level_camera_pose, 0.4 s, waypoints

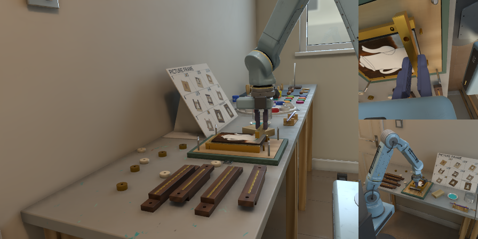R 243 223 896, 0 100 0, 89 0 -45, 10. Base. Camera 304, -1 20 98, 100 7 0
R561556474500600500589500455010 B500500500

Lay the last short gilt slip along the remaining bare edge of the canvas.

R561556473500600500589500455000
